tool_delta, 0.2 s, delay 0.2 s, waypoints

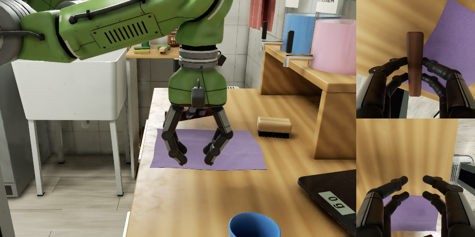R 33 261 502, 0 100 -1, -100 0 2, 28, tips 18 -22 146, 18 22 147, -18 22 147, -18 -22 147. L 37 284 775, 0 100 0, 42 0 -91, 22, tips 18 17 146, 18 -20 146, -18 -20 146, -18 18 146. Base. Camera 338, 0 37 93, 100 -1 0

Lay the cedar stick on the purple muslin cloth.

R501500499t500500500i500500500m500500500r500500500 L485581490500500407486t500482492i500526489m500526489r500477490 B501499500
